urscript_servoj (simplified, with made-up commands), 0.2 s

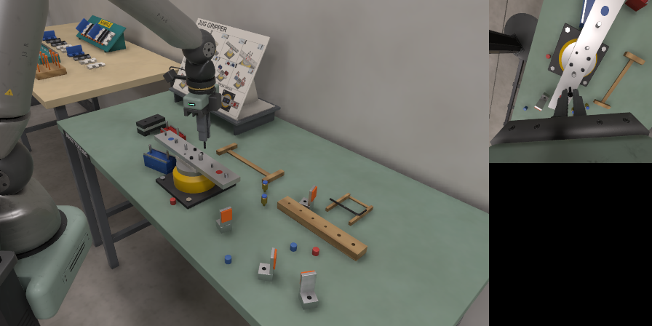R joints 66 18 17 114 -7 50 -117, 318 -348 986, 0 0 -100, 95 -31 0, 9. Torso joints 512. Base. Camera -528 -466 1433, 85 2 -53, 2 -100 0
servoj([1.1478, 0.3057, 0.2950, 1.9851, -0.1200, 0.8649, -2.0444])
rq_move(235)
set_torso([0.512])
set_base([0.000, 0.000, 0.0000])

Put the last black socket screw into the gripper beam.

servoj([1.1464, 0.3031, 0.3774, 2.0197, -0.1520, 0.8418, -2.3151])
rq_move(255)
set_base([0.000, 0.000, 0.0004])
